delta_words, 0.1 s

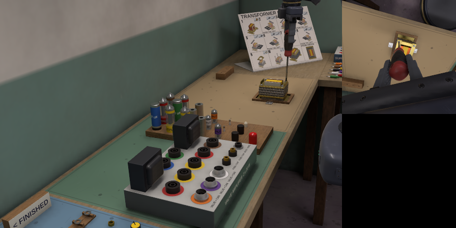R 428 296 1443, -3 100 0, 6 0 -100, 32. Base. Camera 1329, -2 37 93, 100 7 0

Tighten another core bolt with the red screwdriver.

R up 2 ccw 1 close 9 B500500500
